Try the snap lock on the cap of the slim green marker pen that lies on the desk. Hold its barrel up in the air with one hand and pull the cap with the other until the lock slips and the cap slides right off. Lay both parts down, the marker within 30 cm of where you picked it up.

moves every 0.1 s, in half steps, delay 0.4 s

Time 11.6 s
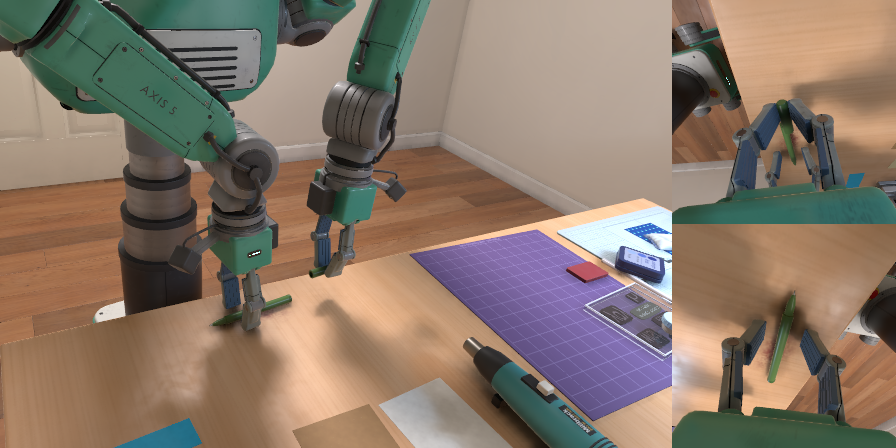C528 R481613391504600503440500580040e420505362 L509603409493600494561500421012e531483462

R499500502
hold
hold
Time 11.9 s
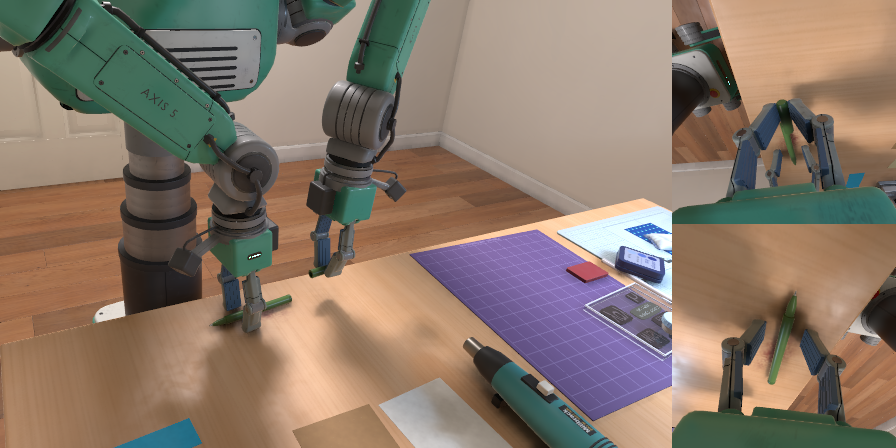C528 R481613391504600503440500580040e420505362 L509603409493600494561500421012e531483462

hold
hold
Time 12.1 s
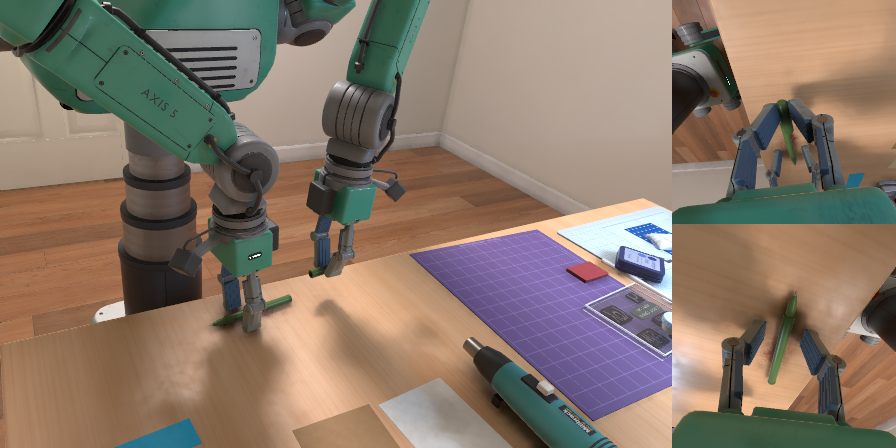C528 R481613391504600503440500580037e420505362 L509603409493600494561500421012e531483462

hold
R496480499 L499506502
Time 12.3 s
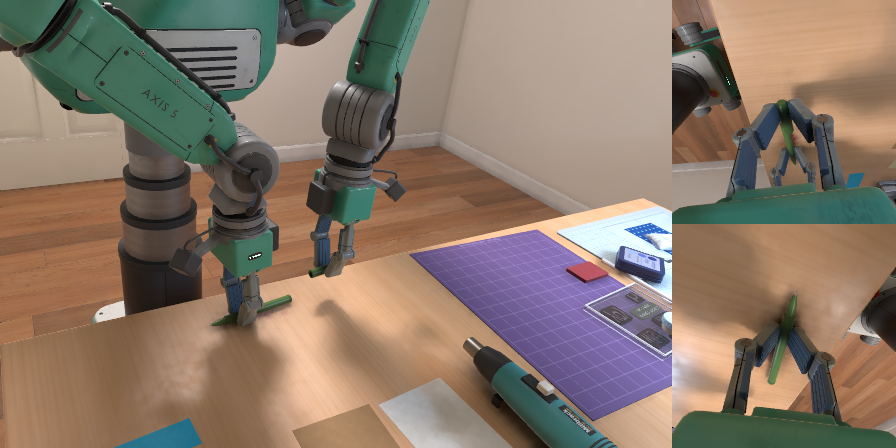C528 R481614391504600503440500580011e420505362 L509603409493600494561500421012e531483462

R494462493 L499514502
R487452483 L499522502
R478460473 L499524502
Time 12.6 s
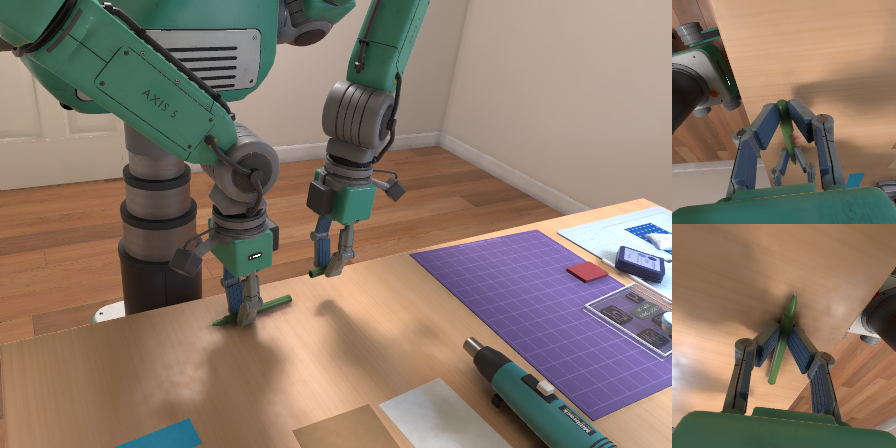C528 R481614391504600503440500580011e420505362 L509603409493600494561500421012e531483462

R474490467e465504479 L497526501
R475524469e479524477 L497524501
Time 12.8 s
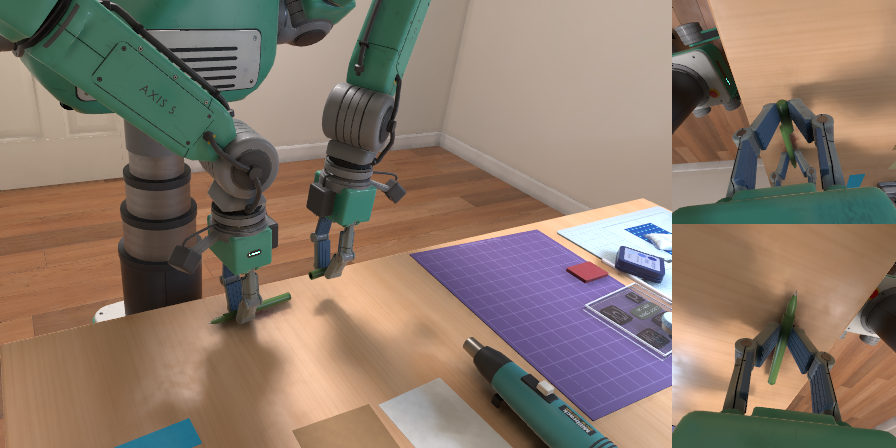C528 R481611391504600503440500580011e420504362 L509605409492600494561500421012e531483462

R483538481 L499520502
R493532491 L499514502
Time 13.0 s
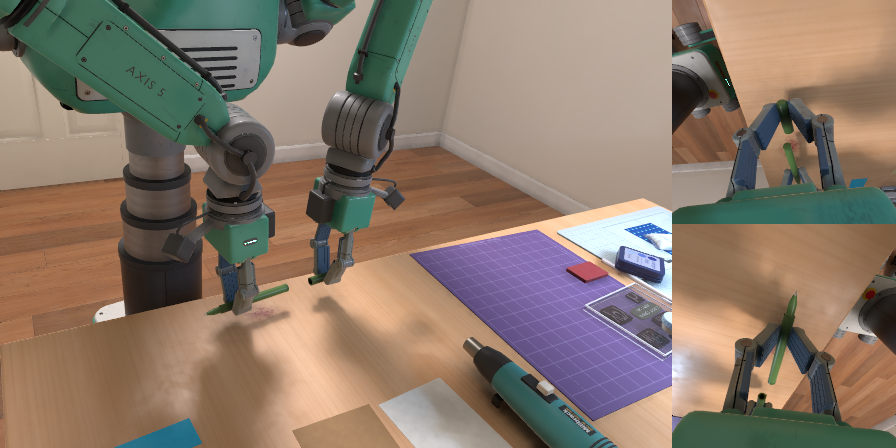C528 R480607389504600503440500580011e416501361 L509607409492600494561500421012e531485460

R498520499 L501508503
R499510502 L501502503
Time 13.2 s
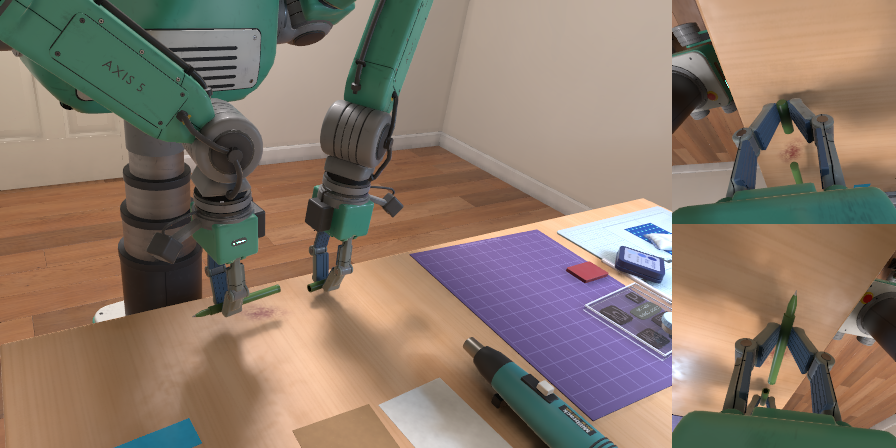C528 R477607385504600503440500580011e412500359 L509610409492600494561500421012e530486459

hold
R499500502
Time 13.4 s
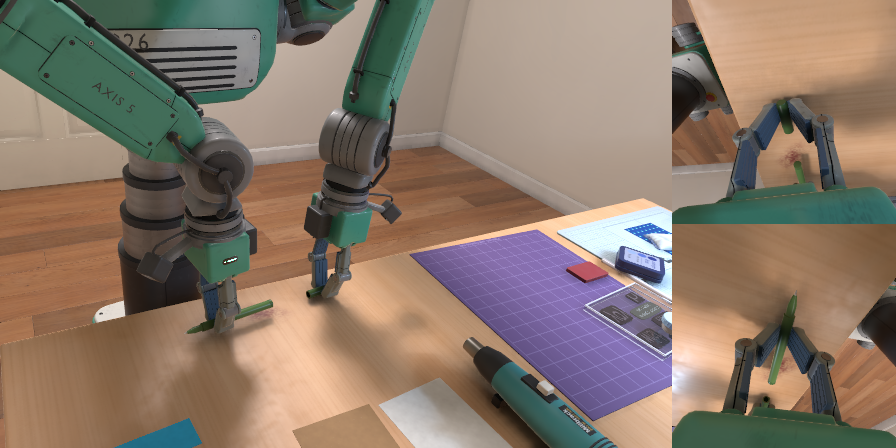C528 R476610383504600504440500580011e411503357 L509612408493600494561500421012e530488457

hold
hold
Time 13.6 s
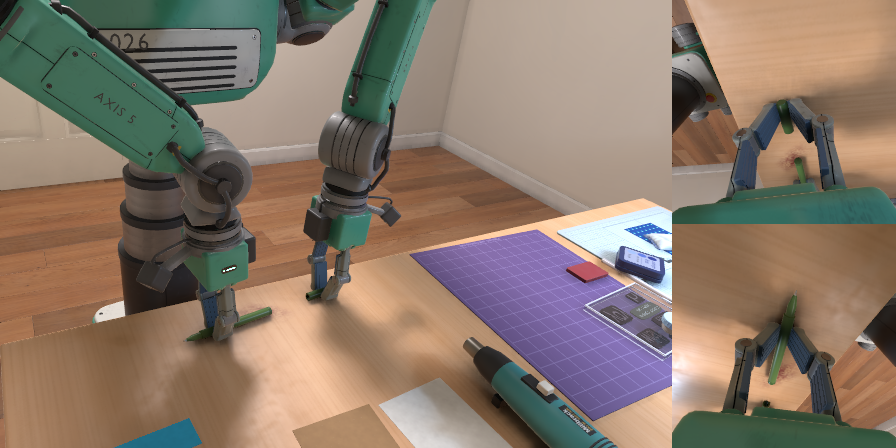C528 R475613383504600503440500580011e412505357 L509613409492600494561500420012e530489456

R499500502500500500523 L499500502500500500521
hold
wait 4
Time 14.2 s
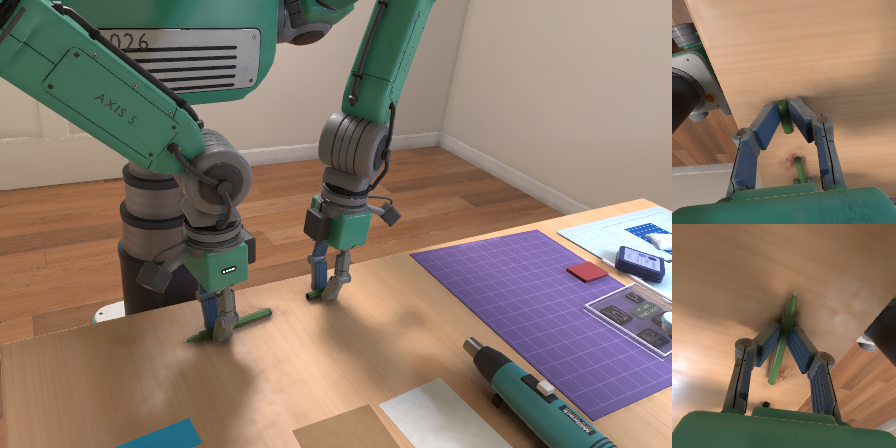C528 R475614383504600503440500580011e413505357 L509613409493600494561500421012e530489456

R497490501500500500509 L501488503500500500509
R497470501 L501468503
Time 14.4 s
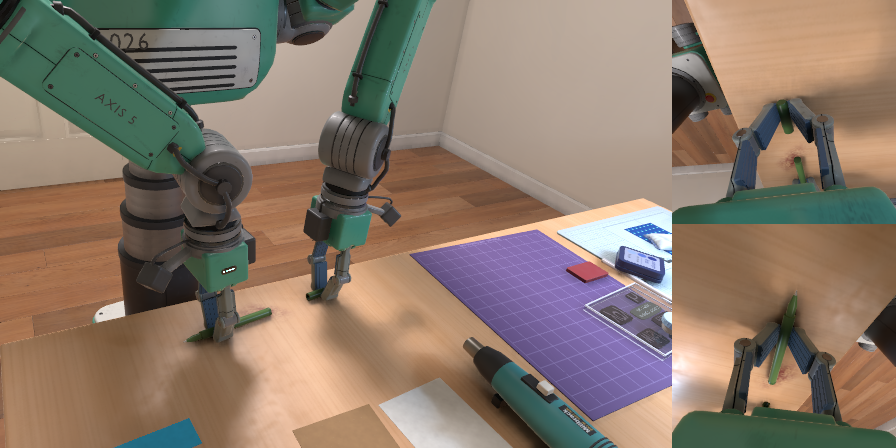C528 R475614383504600503440500580021e413505357 L509613409493600494561500421016e530489456

R496442499500500500515e475478497 L505442504498500499515
R491420497e461466496 L507420509
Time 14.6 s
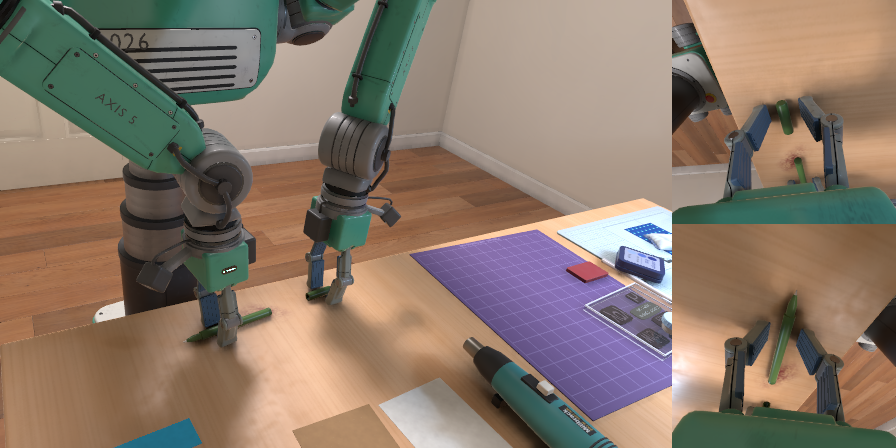C528 R475613383504600503440500580034e413505357 L509614409493600494561500421033e530489456

R484410492500500500514e452460497 L513412516500500500514
R478412485e446460497 L522412521
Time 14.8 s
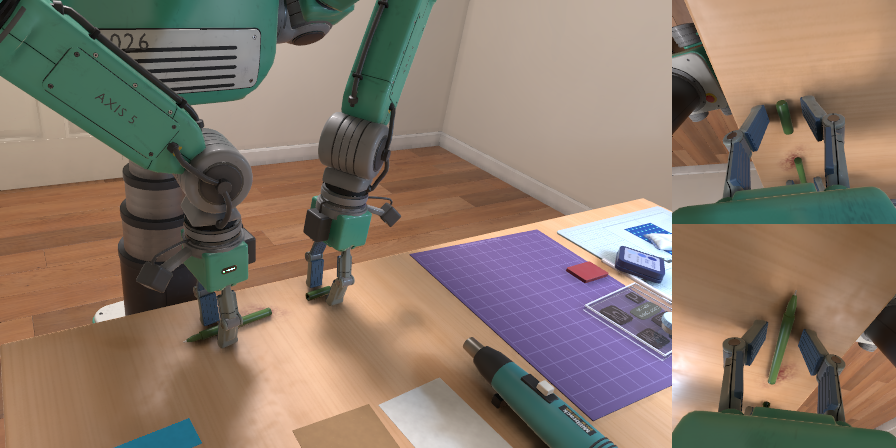C528 R475613383504600503440500580043e412504358 L509613409492600495561500421043e530489457

R475426482e446470497 L526426522
R476444483e455480496 L525444520
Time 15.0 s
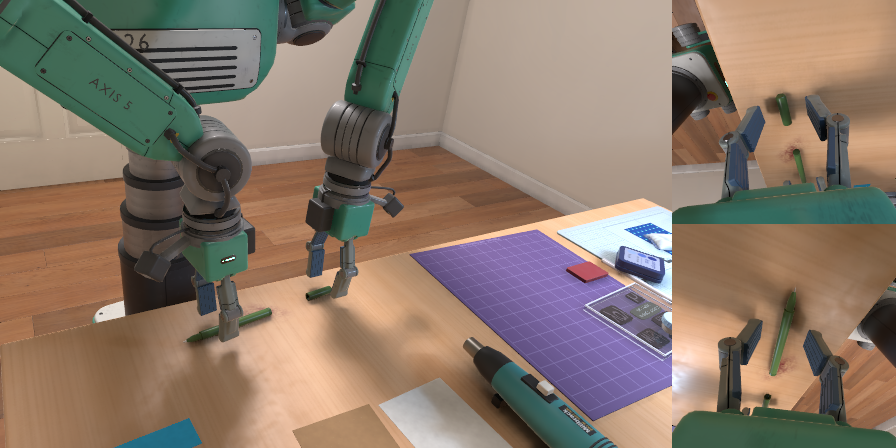C528 R475608382504600503440500580057e410502358 L509608409493600494561500421056e530485460

R483466489 L516466514
R491484495 L506484507
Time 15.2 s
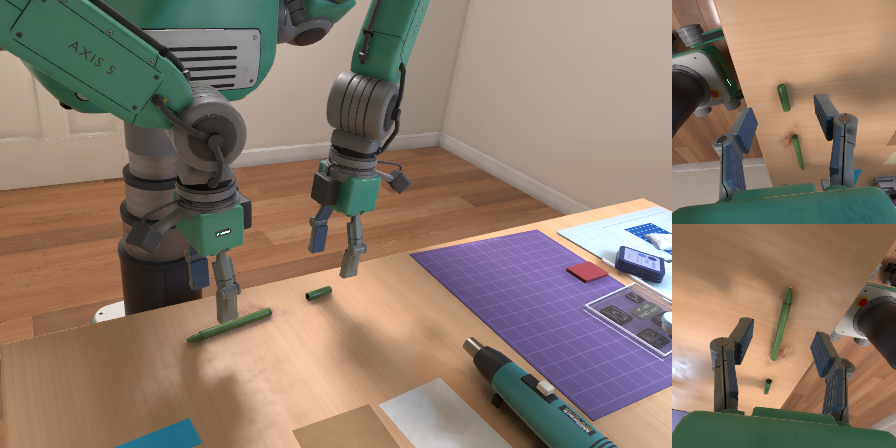C528 R473599381504600503440500580070e405497357 L511598410493600494561499421070e532479466

L501496503
hold
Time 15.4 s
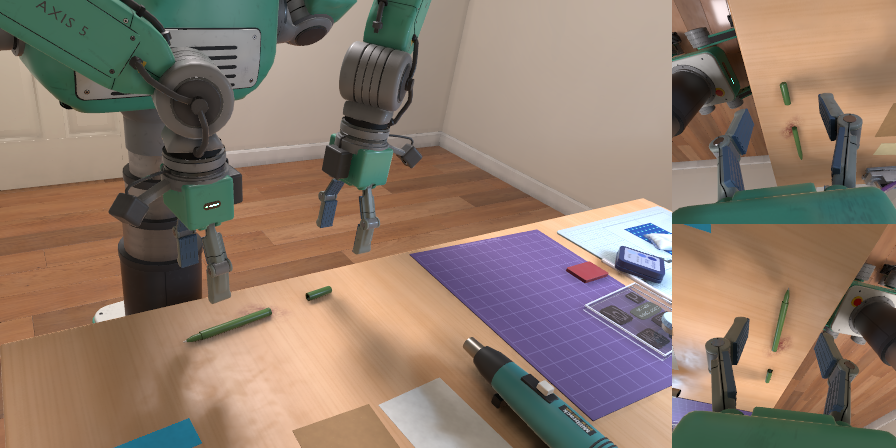C528 R471592380504600503440500580070e398493357 L513592412493600494561499421070e535475473

hold
hold
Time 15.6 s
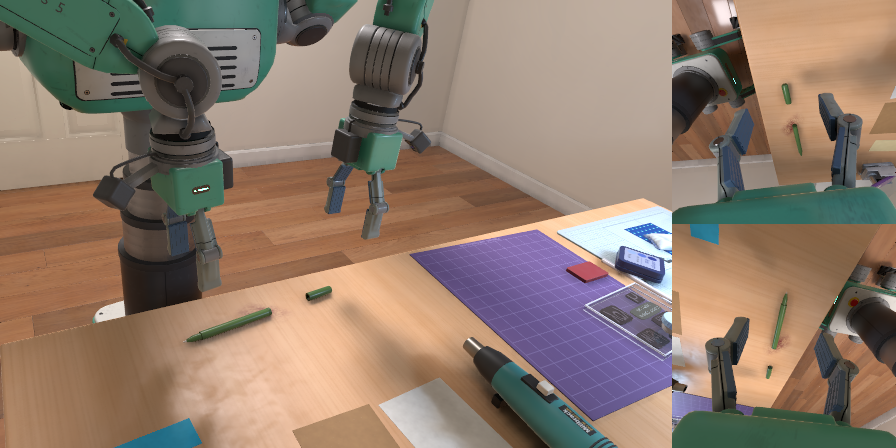C528 R469587378504600503440500580070e395491357 L516586414493600494561500421070e536473476

hold
hold
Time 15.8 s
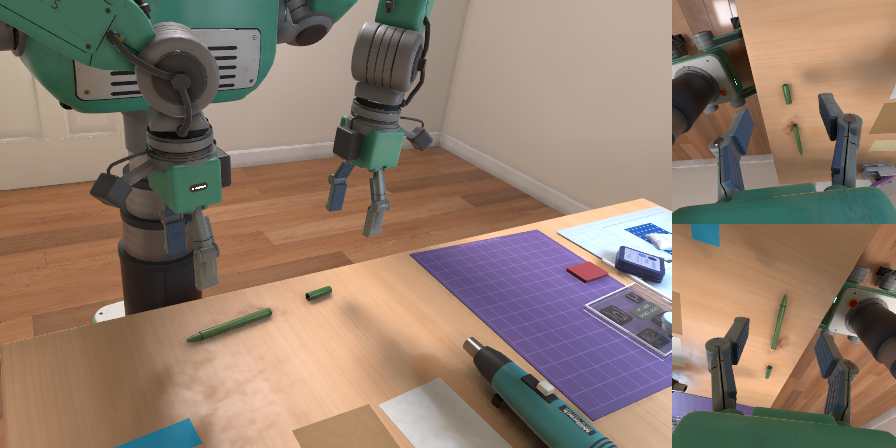C528 R468586377504600503440500580070e394491357 L516586414493600494561500421070e537473477

hold
hold
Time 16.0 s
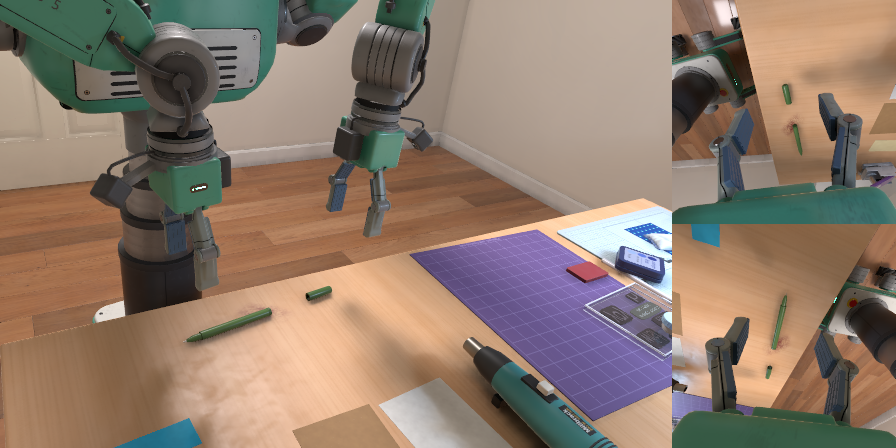C528 R468586377504600503440500580070e394491357 L516586414493600494561500421070e537473477

hold
hold
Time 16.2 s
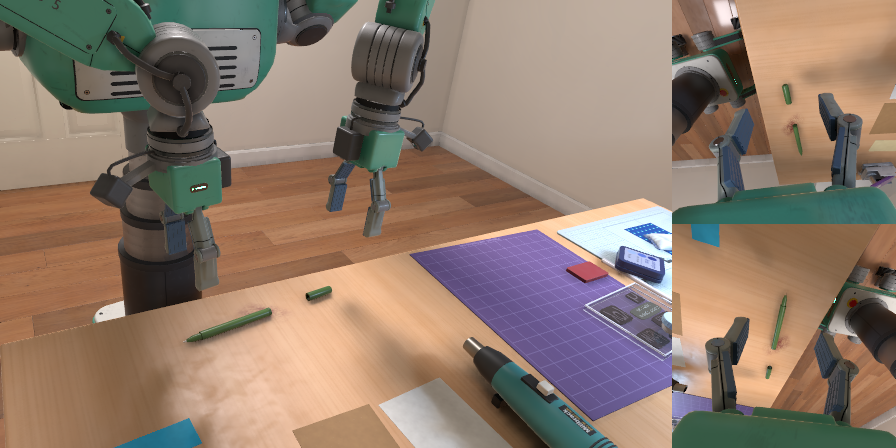C528 R468586377504600503440500580070e394491357 L516586414493600494561500421070e537473477

hold
hold
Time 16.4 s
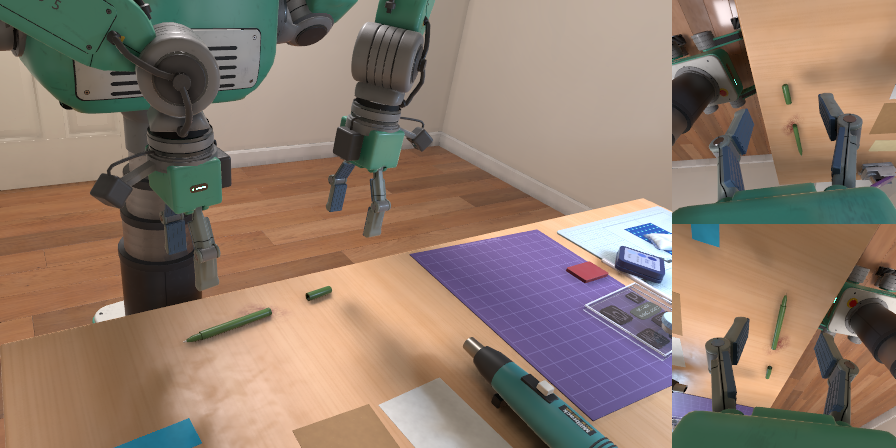C528 R468586377504600503440500580070e394491357 L516586414493600494561500421070e537473477

hold
hold
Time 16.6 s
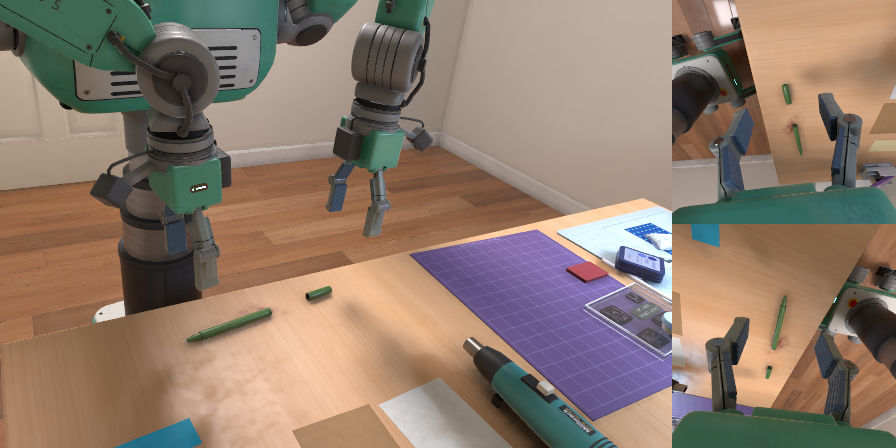C528 R468586377504600503440500580070e394491357 L516586414493600494561500421070e537473477

done
